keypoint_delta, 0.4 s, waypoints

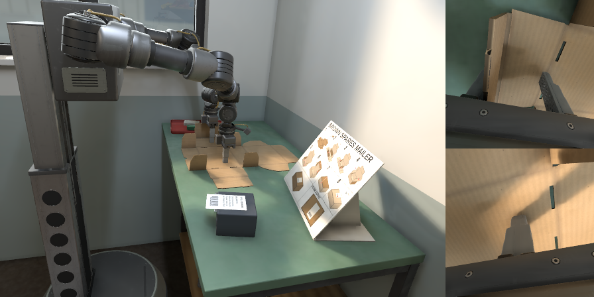R 44 542 1179, 1 100 -1, 25 -1 -97, 0. L -28 528 1391, 2 100 -5, 25 -5 -97, 61. Base. Camera 1407, 2 38 92, 100 -6 0

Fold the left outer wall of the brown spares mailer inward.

R498511500497500500497500500 L506465482499499501501500492 B500500500
